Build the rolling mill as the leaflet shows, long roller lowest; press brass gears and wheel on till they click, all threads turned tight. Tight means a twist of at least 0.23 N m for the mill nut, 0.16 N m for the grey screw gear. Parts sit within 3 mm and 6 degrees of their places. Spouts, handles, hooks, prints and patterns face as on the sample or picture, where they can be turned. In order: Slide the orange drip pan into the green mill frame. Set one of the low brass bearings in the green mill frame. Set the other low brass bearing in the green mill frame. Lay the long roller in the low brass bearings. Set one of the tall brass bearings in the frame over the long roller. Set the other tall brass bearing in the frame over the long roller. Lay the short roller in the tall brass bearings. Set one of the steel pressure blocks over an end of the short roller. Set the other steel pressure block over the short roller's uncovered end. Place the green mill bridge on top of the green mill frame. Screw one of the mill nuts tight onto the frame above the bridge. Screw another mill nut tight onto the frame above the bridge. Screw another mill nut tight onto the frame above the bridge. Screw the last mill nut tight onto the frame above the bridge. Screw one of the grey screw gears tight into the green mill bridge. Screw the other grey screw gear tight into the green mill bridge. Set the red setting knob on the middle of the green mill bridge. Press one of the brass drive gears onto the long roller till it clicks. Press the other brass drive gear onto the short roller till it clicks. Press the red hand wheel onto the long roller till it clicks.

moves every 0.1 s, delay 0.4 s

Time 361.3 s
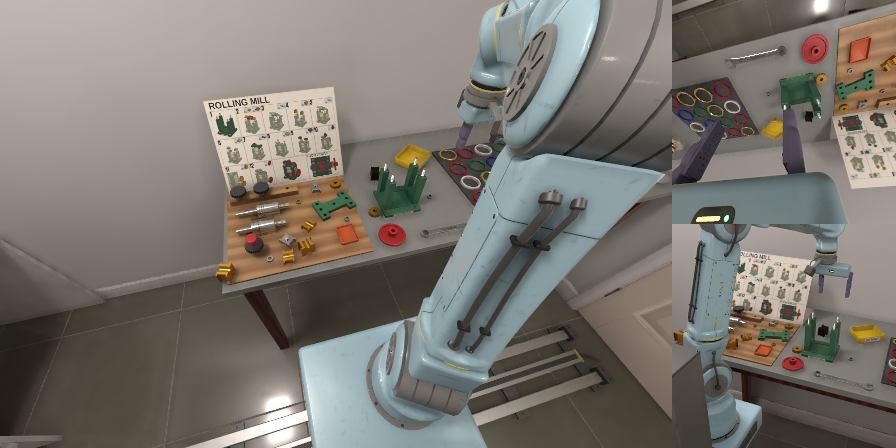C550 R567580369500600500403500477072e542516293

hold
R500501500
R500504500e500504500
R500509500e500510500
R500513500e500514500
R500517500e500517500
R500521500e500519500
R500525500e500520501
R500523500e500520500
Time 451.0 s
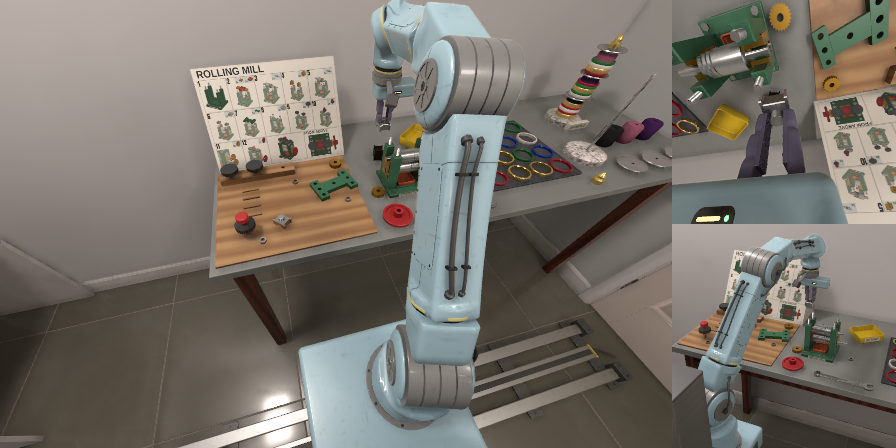C550 R533588412500600500403500478015e537533331

R527513497
R514511499500499500500
R504506500
hold
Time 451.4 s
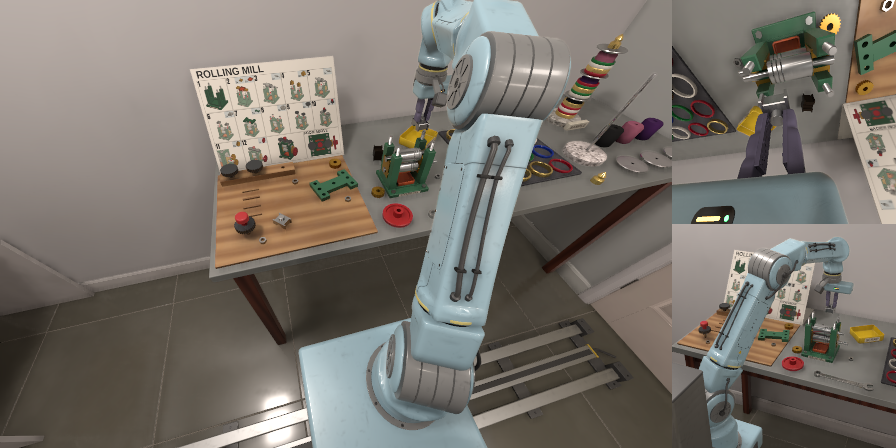C550 R557588409500600500403500477015e547531328

hold
R500502499
R501506498
R501511498
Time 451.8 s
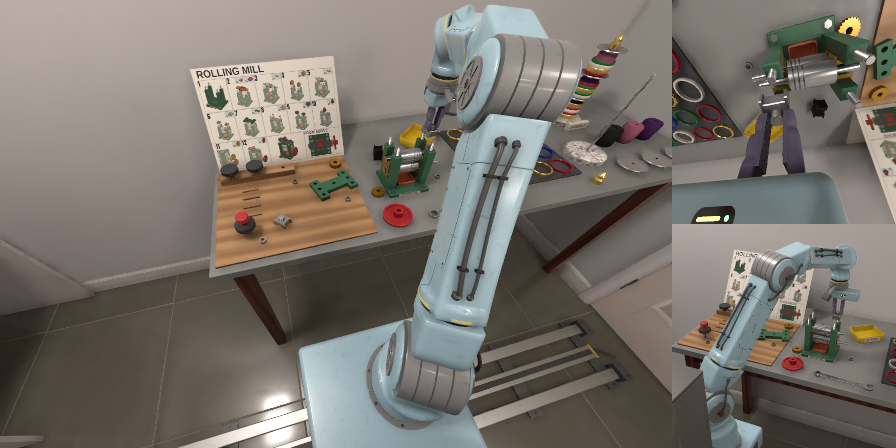C550 R562592408500600500403500476015e550532328

R500514499500501501500
R500512500
R501509500
R500507500
R500506500
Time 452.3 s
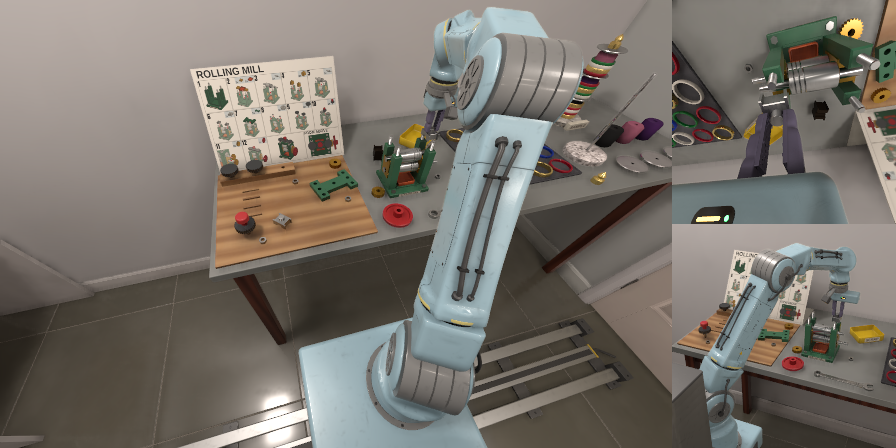C550 R563595408500600500403500476015e550532328

R500507500
R500509500
R500511499
R500511499
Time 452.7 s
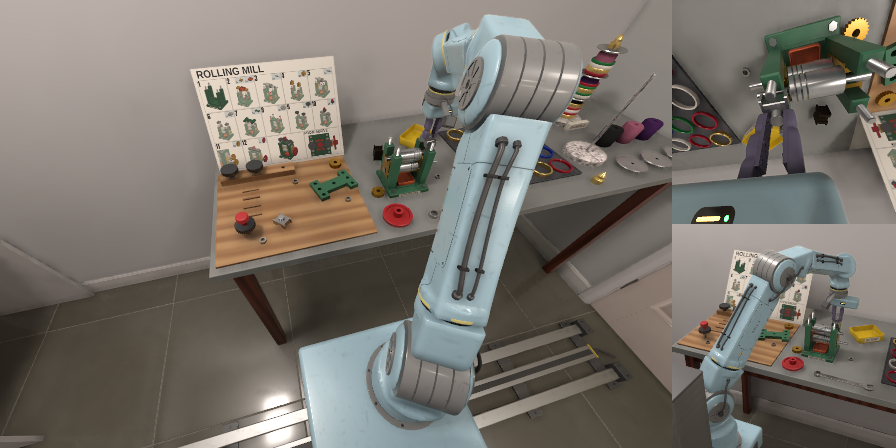C550 R563599408499600500403499477015e551532328

R500508500
R501505500500500500500
R500504500
R500504500
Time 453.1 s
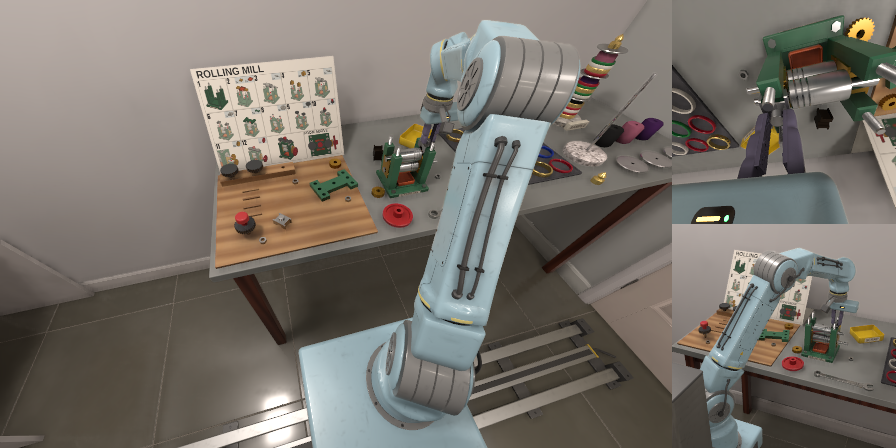C550 R563603408499600500403499477015e551533329

hold
hold
hold
R500500500500500500510
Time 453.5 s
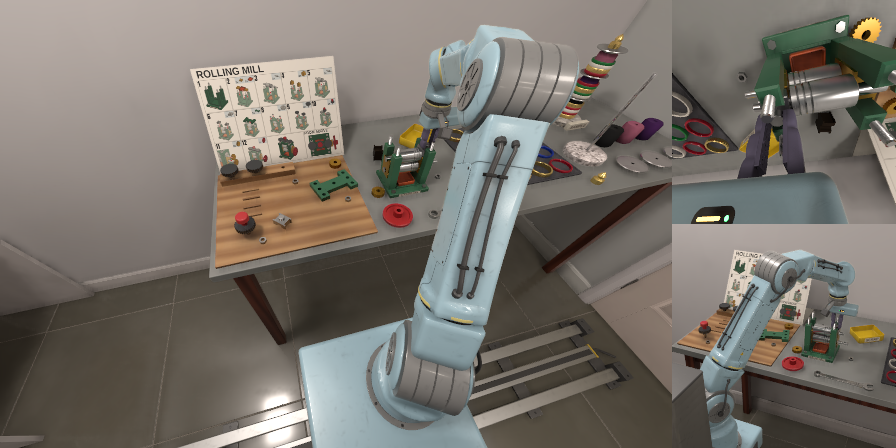C550 R563606408499600500403499477015e551533330

R500500500500500500508
hold
hold
R499498499
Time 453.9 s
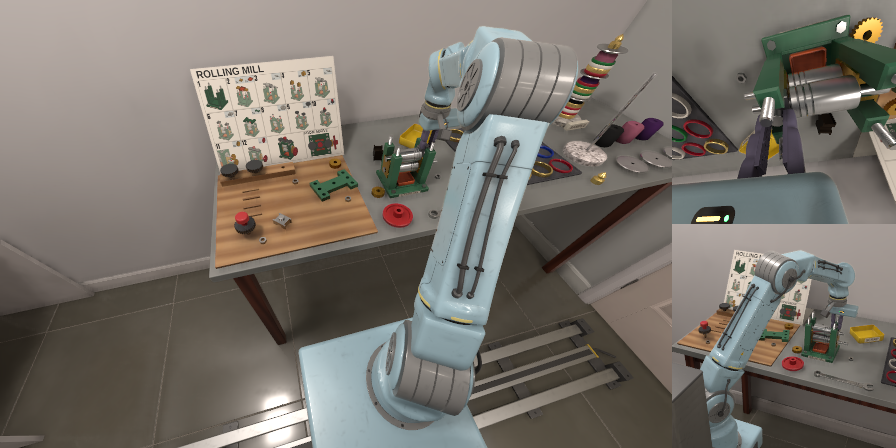C550 R563607408499600500403499477015e551533330

R498496499
R498489499
R499479500
R495472497500499500505
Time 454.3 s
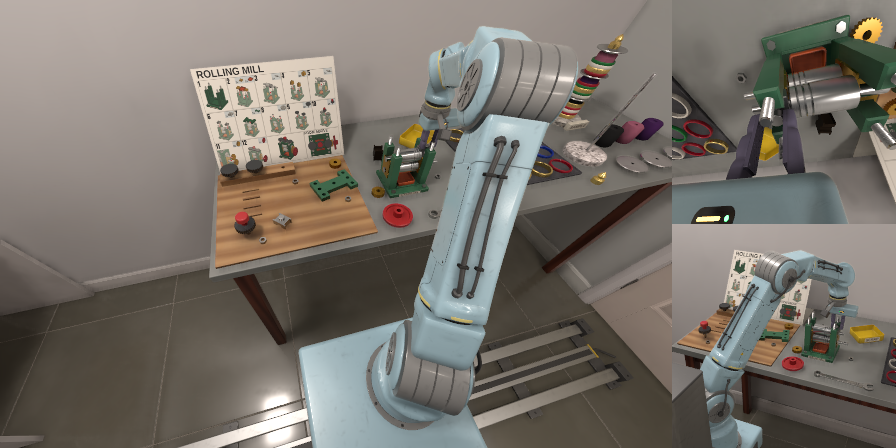C550 R563607408499600500403499477023e551533330

R487471493500498500500
R474474486500496500500
R462483480500493500500
R453492475500490499500
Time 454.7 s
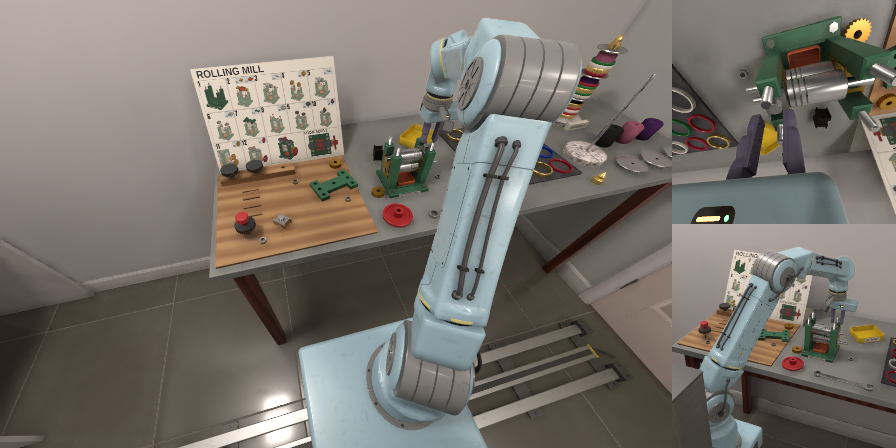C550 R562600407499600500403499477023e551532329

R449499474500489499500
R449504474500488500500
R450509475499488500500
R451511475499489500500
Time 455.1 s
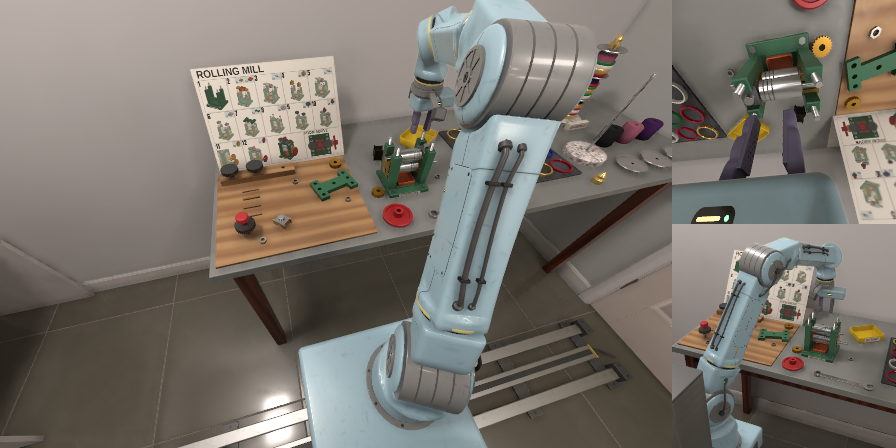C550 R549591401499600500405499469028e546527321

R450513475500489500500
R451515476500489500500
R449517476500488500500
R451518476500488500500
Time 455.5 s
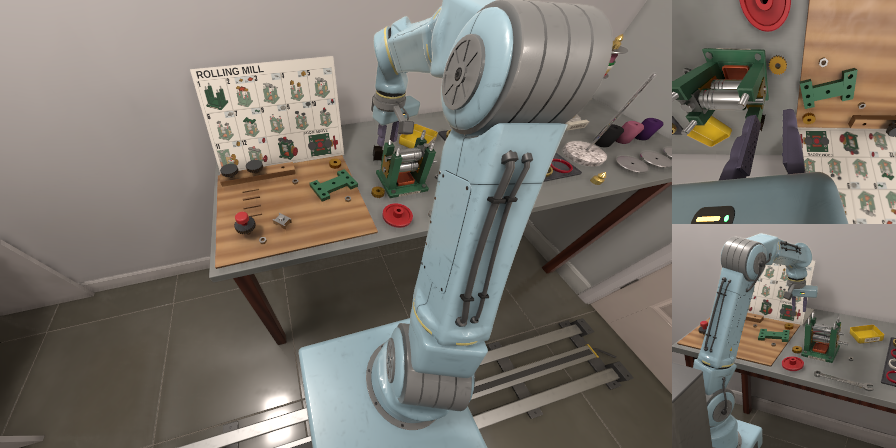C550 R526593389500600500412500452028e538522312

R452519477499489500500
R452521478499489500500
R453522478500488500500e488504509
R454523478500488500500
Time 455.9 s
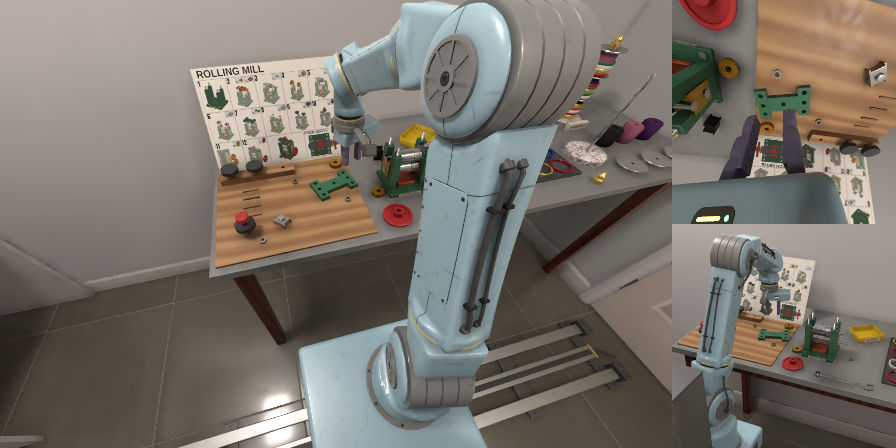C550 R504600379500600500422500437028e532520308

R453524479500489500500
R456523480500491500500
R462522483500493500500
R473519488500496500500
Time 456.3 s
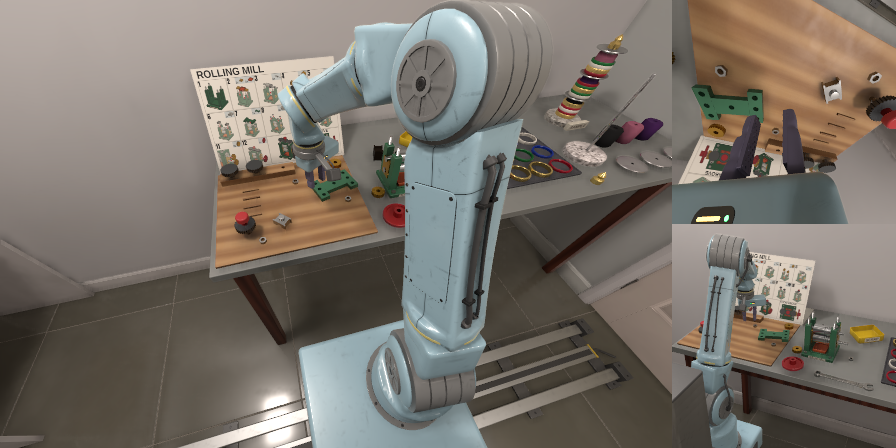C550 R483610369501600499435500424028e526521310

R483514492
R492507496
R497503499
hold
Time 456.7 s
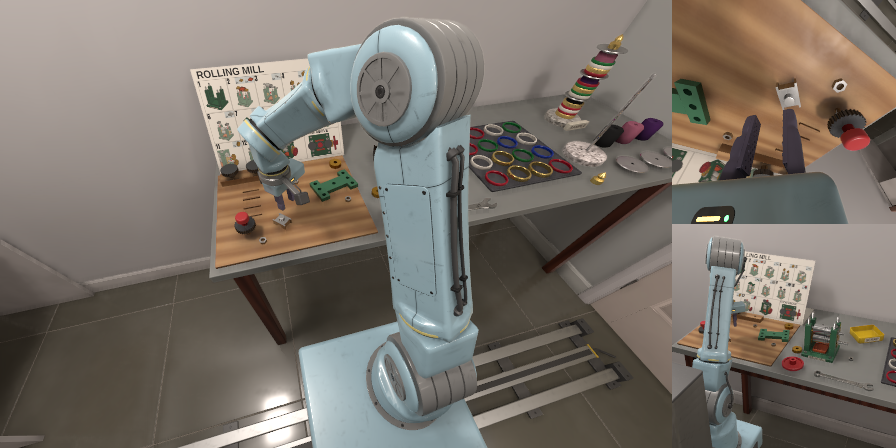C550 R465620361501600499445500417028e518525315

hold
R501504501500500501500
R502509502
R502514502
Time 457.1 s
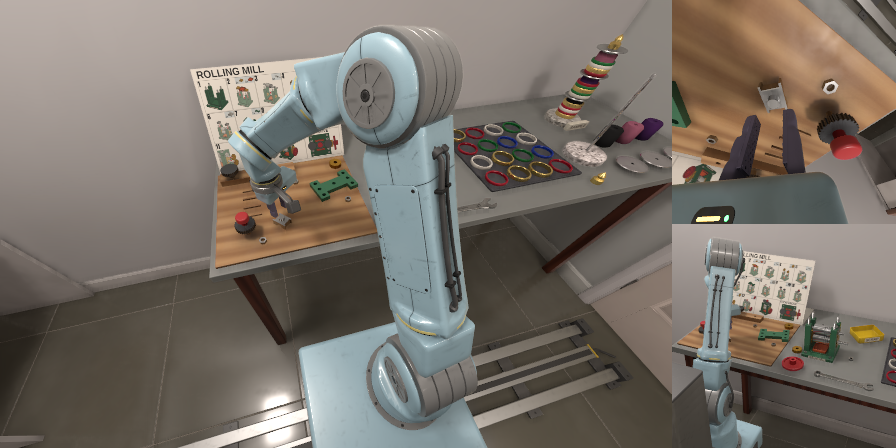C550 R461623360501600499445500416028e514527317

R501515501
R501512501500499501500
R501508502500499501472
R501504502500500500500
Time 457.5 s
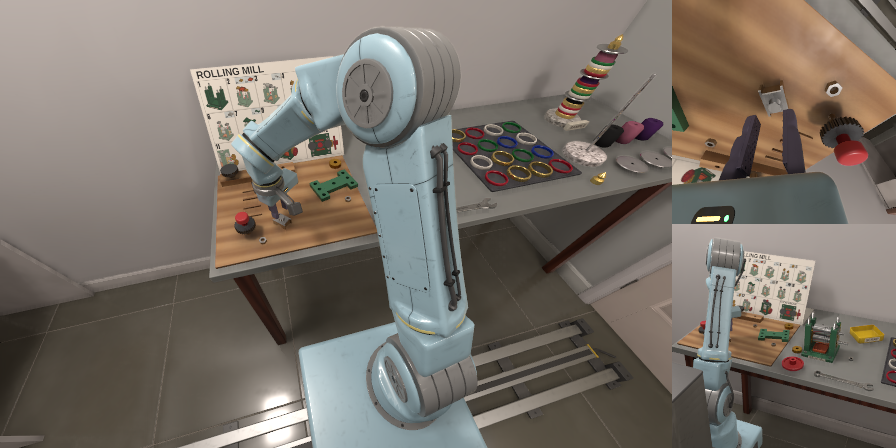C550 R462626360500600499445500416028e514527318

hold
R500500500
hold
hold
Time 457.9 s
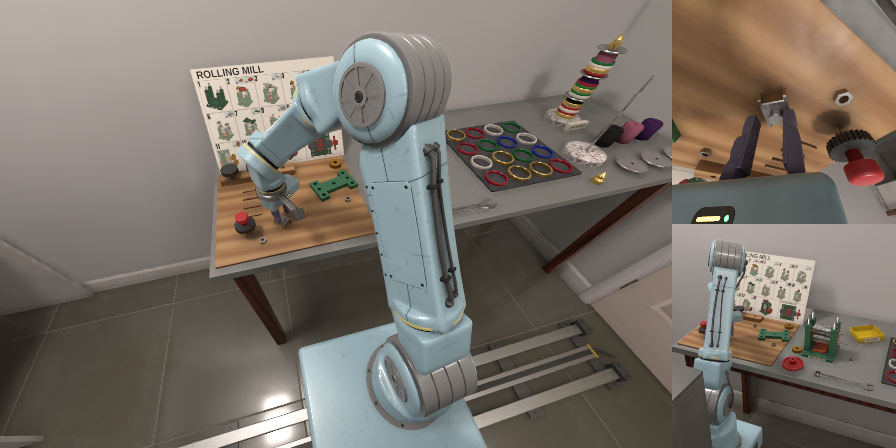C550 R462631361500600499446499416025e513529321

hold
R500495499
R501489500
R506481503500501500500
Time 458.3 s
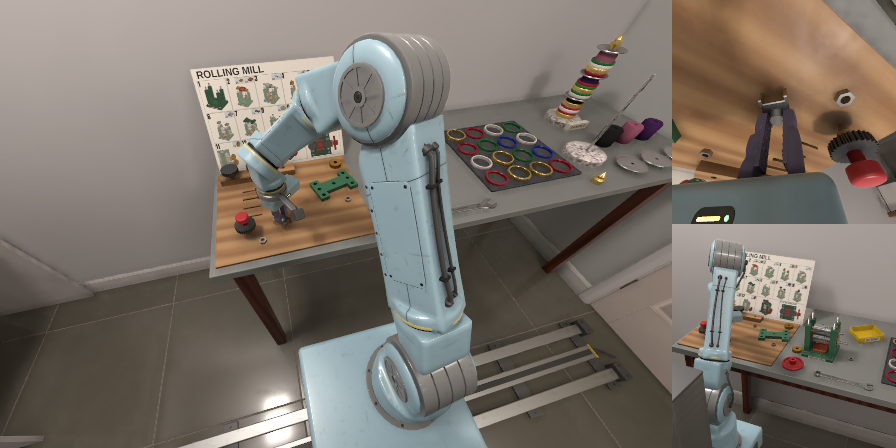C550 R462631361500600499446499416015e513529321

R512475506500503500500
R523469511500507500500
R534466517500511500500
R542467521500514500500
R544470523500515500500
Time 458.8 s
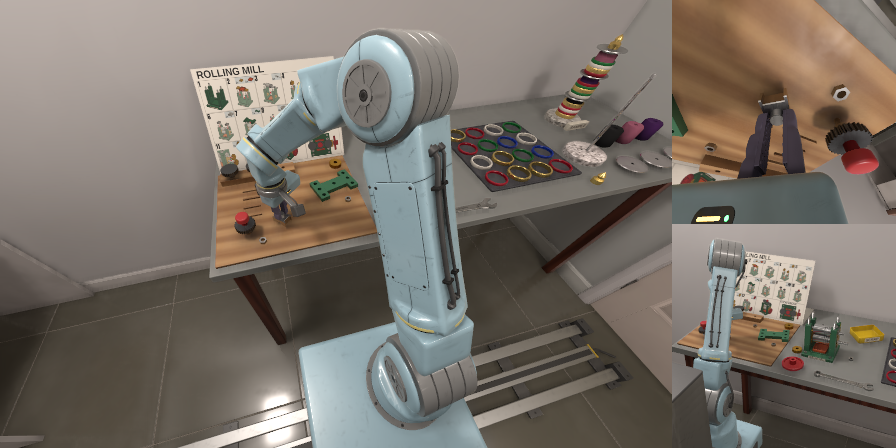C550 R463626361500600499445499417015e515528319

R546473525500515500500
R547476526500515500500
R549478527500515499500
R549480528500515499500
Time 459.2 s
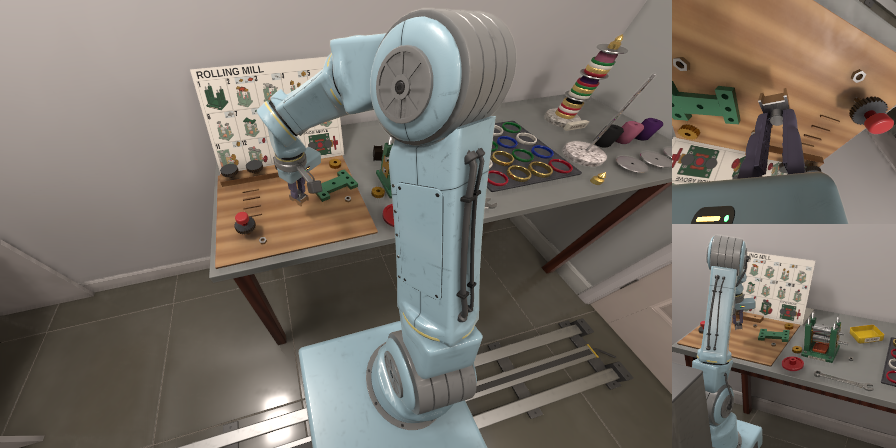C550 R477612368500600499433499426015e523523312

R549482528500516500500
R549484529500516500500
R548487529500515500500
R549489530500514500500
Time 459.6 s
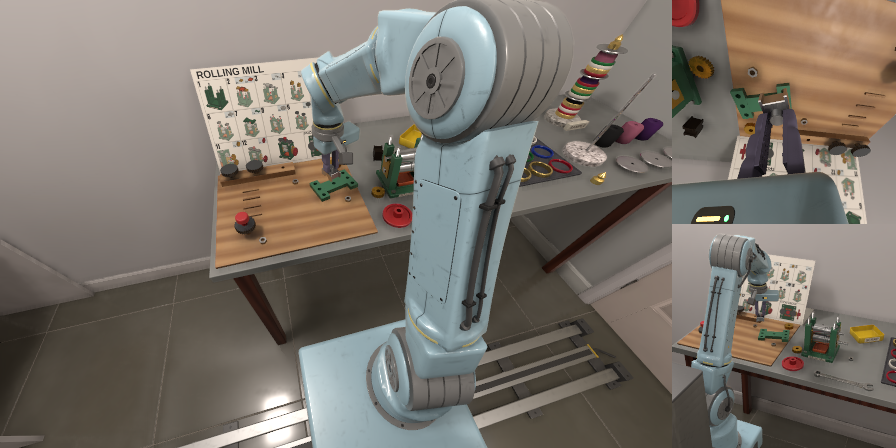C550 R498601379500600500418499443015e530521309

R546492527500511500500
R537496523500507500500
R525500516500504500500
R516503510
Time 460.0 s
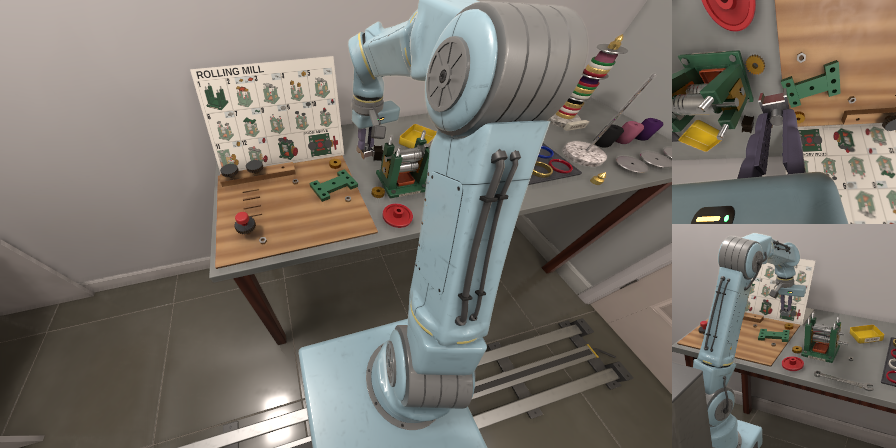C550 R520594391499600499406499465015e535523314

R507502504
hold
hold
hold
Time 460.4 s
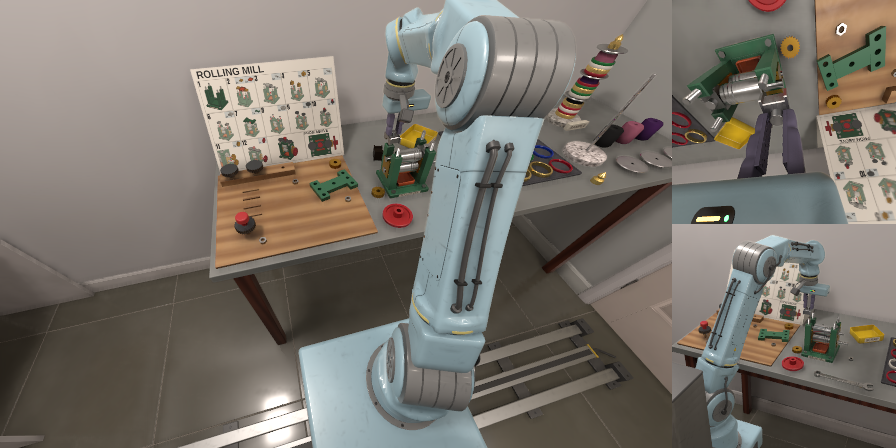C550 R536592401499600499403499476015e540527321

R499502499501500499500
R499506499
R500510499
R501514499
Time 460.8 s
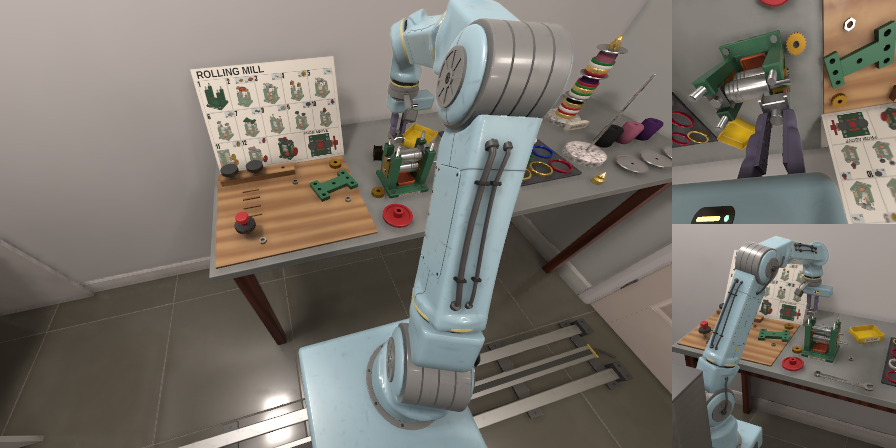C550 R538592402499600499403499477015e541527322

R500511500501500500500
R500508500
R500506500
R500506500
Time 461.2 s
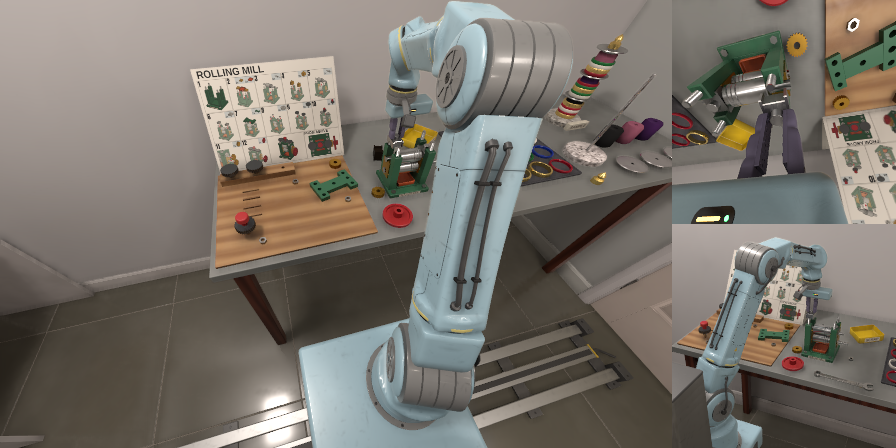C550 R538596402500600500403500477015e541527322

R500508500
R500509500
R500510500
R500509499
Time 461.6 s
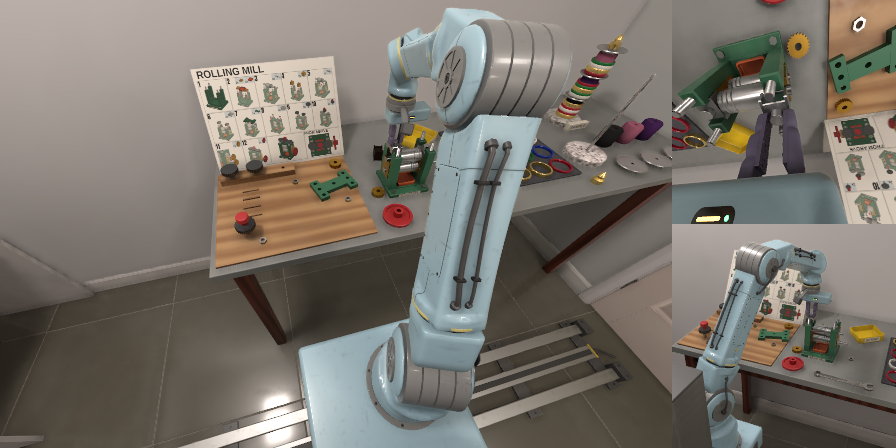C550 R538600402500600501403500477015e541527322

R500508500
R500506500
R500504500
R500503500
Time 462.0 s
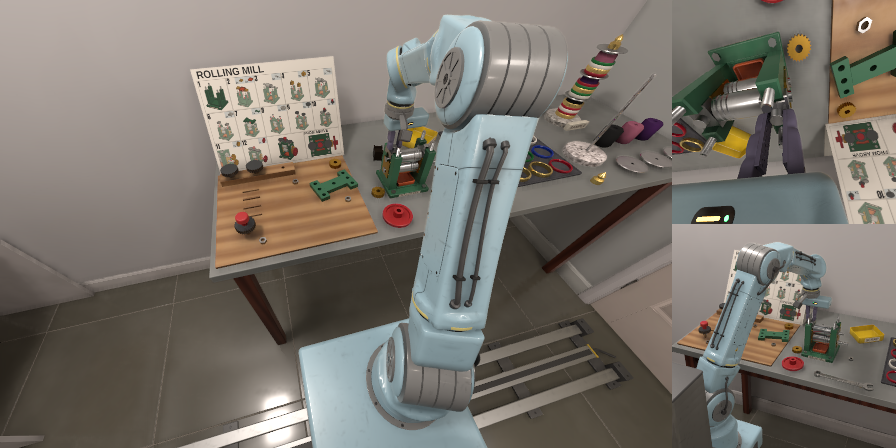C550 R538604402500600501403500477015e541528323

R500502500
hold
hold
hold
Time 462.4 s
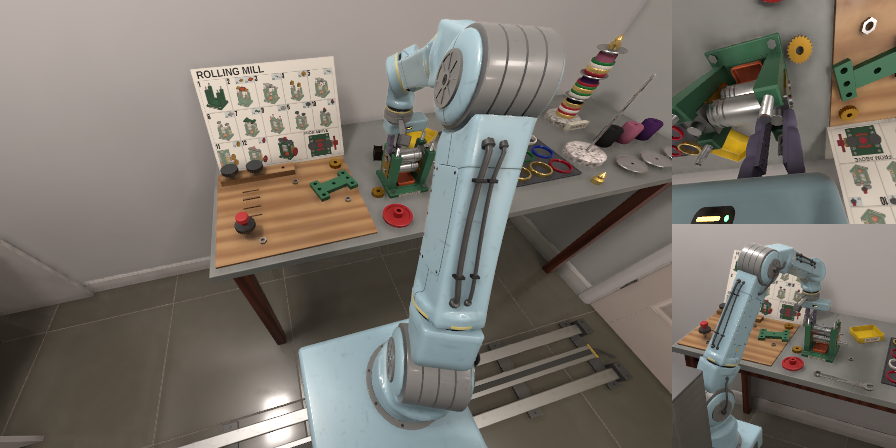C550 R538606402500600501403500477015e541528324

R500500500500500500510
R500500500500500500508
hold
hold
R500499500
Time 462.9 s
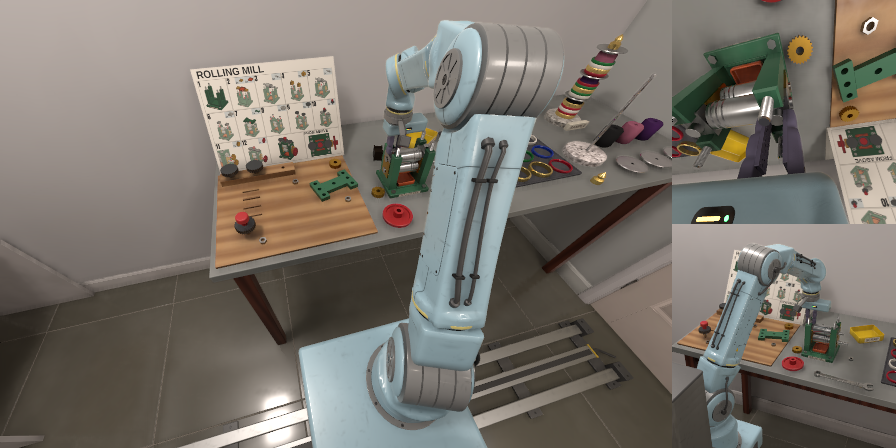C550 R538607402500600501403500477015e541528324

R499496500
R498488499
R498478499
R495473500500500500529
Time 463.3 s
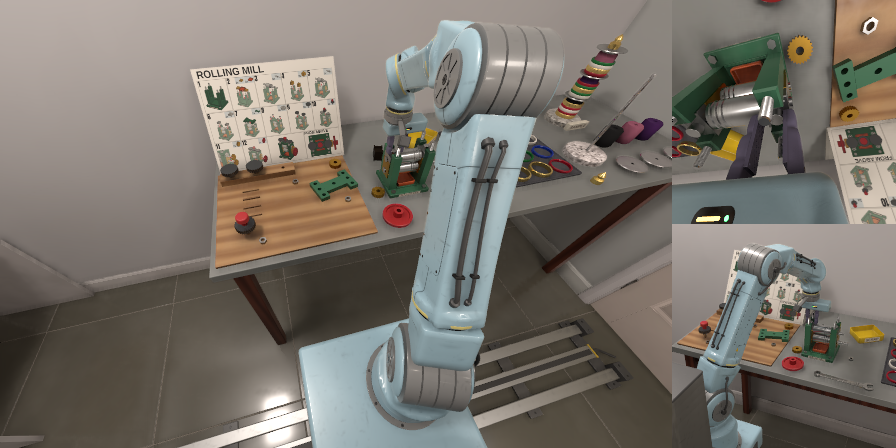C550 R538607402500600501403500477023e541528324

R489474500
R480481500500505500500
R472492500500513500500
R465505501499522500500e488503505
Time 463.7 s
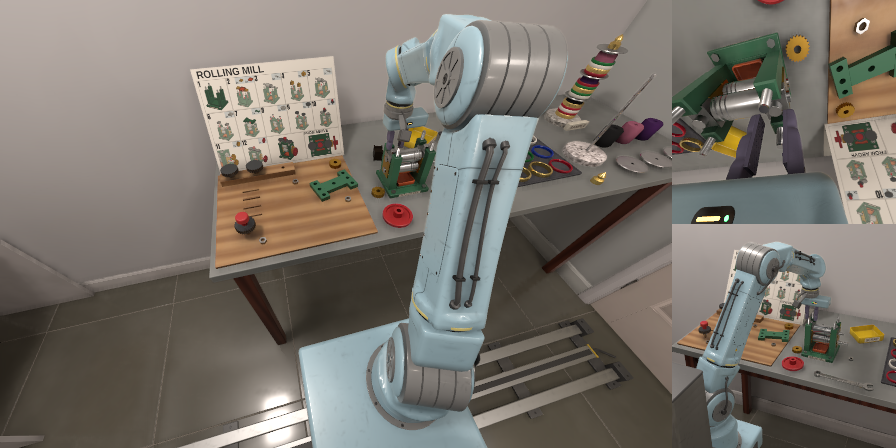C550 R538602402500600501403500477023e541527323

R460515502499530500500
R459523502500535500500
R460530501500538500500
R463534502500539500500
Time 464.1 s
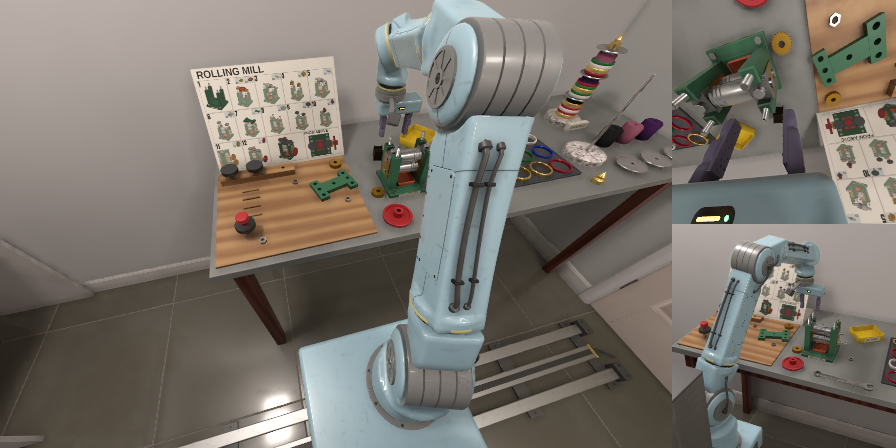C550 R529594402500600501401500486052e537527321

R465538502500539500500
R469539502500538501500
R476535502500532501500
R483528502500523500500
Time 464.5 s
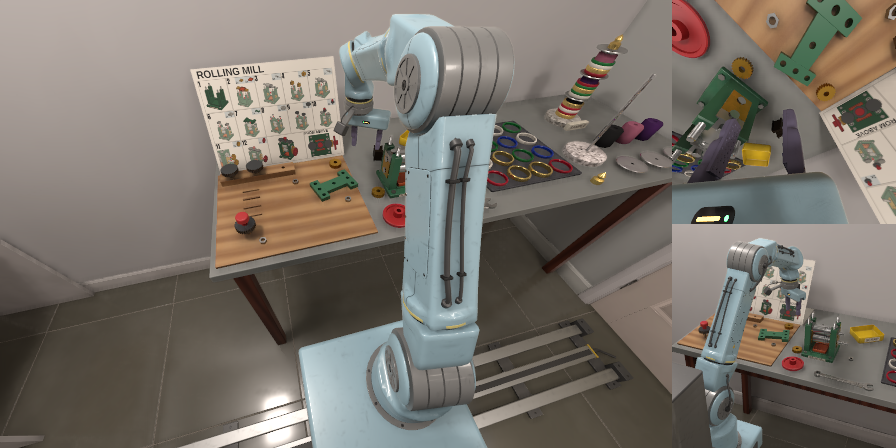C550 R512603403501600500407501536052e528529326

R489520501500513500500
R494515501500506500500
R499507500
R500502500
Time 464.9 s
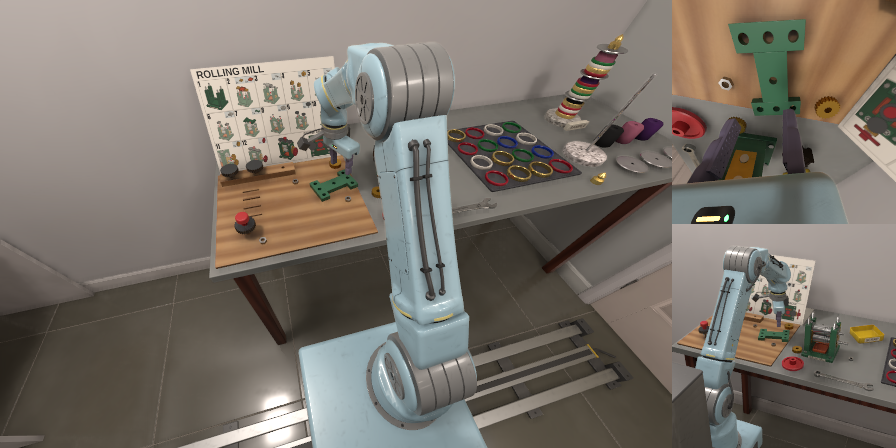C550 R498620404501600499440501580052e518535332

hold
hold
R500504499
R501508499
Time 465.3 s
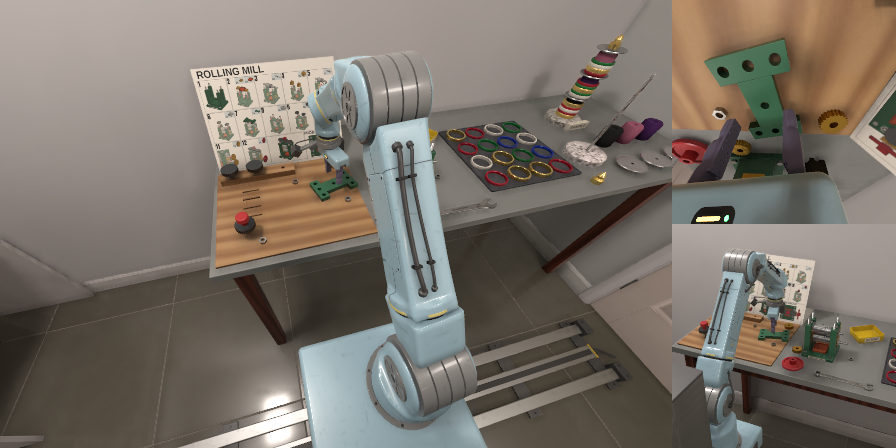C550 R495626404501600499450501587052e515538334

R500512499500499501500
R500514500
R501513499
R501510499
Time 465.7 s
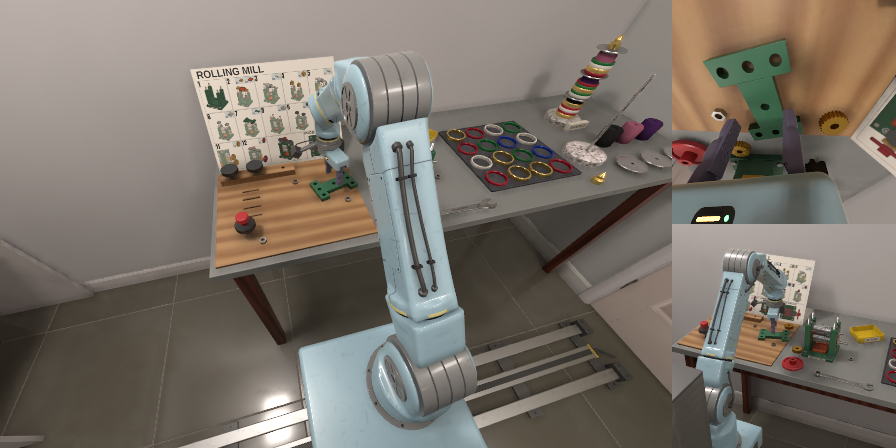C550 R495627404501600499450501587052e515538334

R501507499
R501506499
R500503499
hold
